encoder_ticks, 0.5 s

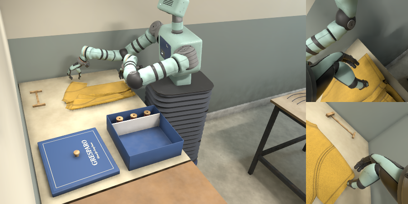R joints 46 24 -15 80 43 -97 62, 629 -238 50, -4 -2 -100, 98 -20 -4, 37, tips 12 15 105, 17 64 105, 3 64 105. L joints 79 25 -82 114 67 -64 53, 326 -115 74, 0 0 -100, -24 97 0, 50, tips 12 -8 105, 18 -70 106, 3 -71 105. Torso joints 239. Base. Camera 700 1380 923, -31 -78 -55, -94 32 8
2572,2325,1878,2954,2535,940,2756,37,12,15,105,17,64,105,3,64,105,2948,2335,1120,3347,2814,1324,2656,50,12,-8,105,18,-70,106,3,-71,105,239,0,0,2048

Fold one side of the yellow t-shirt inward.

2548,2335,1941,2926,2693,1042,2201,37,12,15,105,17,64,106,3,64,105,2948,2335,1120,3346,2813,1324,2655,50,12,-8,105,18,-70,106,3,-71,105,239,0,0,2048
